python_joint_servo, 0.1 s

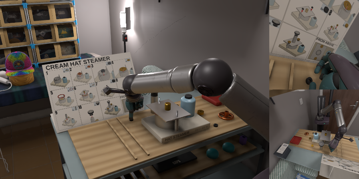R joints -48 54 -40 67 -3 45 62, 686 209 33, 3 -2 -100, 84 -54 4, 12, tips 17 27 106, 18 65 107, 6 43 71, -10 41 63, -21 40 57. Torso joints 592. Base. Camera -161 690 586, 79 -47 -40, -52 -85 -2
arm.servo_j([-0.839, 0.936, -0.703, 1.175, -0.045, 0.781, 1.078])
arm.gripper.move(0.012)
arm.move_thumb(0.017, 0.027, 0.106)
arm.move_index(0.018, 0.065, 0.107)
arm.move_middle(0.006, 0.043, 0.071)
arm.move_ring(-0.010, 0.041, 0.063)
arm.move_little(-0.021, 0.040, 0.057)
torso.move(0.592)
base.move(0.000, 0.000, 0.000)

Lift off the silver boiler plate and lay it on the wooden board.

arm.servo_j([-0.832, 0.887, -0.706, 1.136, -0.052, 0.853, 1.044])
arm.gripper.move(0.014)
arm.move_thumb(0.017, 0.026, 0.106)
arm.move_index(0.017, 0.067, 0.108)
arm.move_middle(0.006, 0.043, 0.074)
arm.move_ring(-0.010, 0.041, 0.065)
arm.move_little(-0.021, 0.040, 0.059)
